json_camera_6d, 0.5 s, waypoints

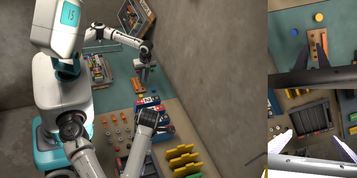R 32 267 998, -6 66 74, -13 73 -67, 128. L 55 -56 1553, -5 66 75, -96 17 -22, 24. Base. Camera 1187, 6 -66 -75
{"right": {"position": [0.032, 0.267, 0.998], "rotation": [0.990, 0.136, -0.046, -0.132, 0.734, -0.666], "gripper": 0.128}, "left": {"position": [0.055, -0.056, 1.553], "rotation": [0.274, 0.728, -0.628, -0.961, 0.173, -0.218], "gripper": 0.024}, "base": [0.000, 0.000, 0.000]}

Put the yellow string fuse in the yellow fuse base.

{"right": {"position": [0.032, 0.267, 0.998], "rotation": [0.990, 0.136, -0.046, -0.132, 0.735, -0.665], "gripper": 0.128}, "left": {"position": [0.050, -0.037, 1.573], "rotation": [0.265, 0.730, -0.630, -0.963, 0.167, -0.212], "gripper": 0.024}, "base": [0.000, 0.000, 0.000]}
